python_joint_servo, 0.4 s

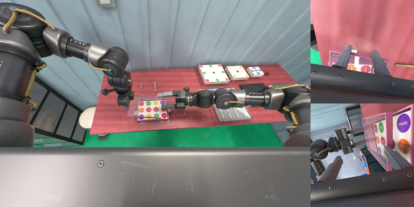R joints 64 48 -102 121 0 6 -34, 407 -36 125, 7 97 -23, -2 -23 -97, 100. L joints 98 19 -114 121 -72 -3 96, 421 157 71, 0 7 -100, 100 -7 0, 48. Torso joints 719. Base. Head 0 60. Camera 117 -1 598, 50 0 -86, 0 -100 0
right.servo_j([1.119, 0.835, -1.786, 2.113, -0.006, 0.111, -0.589])
right.gripper.move(0.100)
left.servo_j([1.718, 0.326, -1.986, 2.109, -1.249, -0.056, 1.678])
left.gripper.move(0.048)
torso.move(0.719)
base.move(0.000, 0.000, 0.000)
head.move(-0.001, 1.041)

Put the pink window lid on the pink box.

right.servo_j([1.171, 0.889, -1.794, 2.029, -0.069, 0.373, -0.606])
left.servo_j([1.746, 0.205, -2.003, 2.127, -1.196, -0.033, 1.929])
torso.move(0.717)
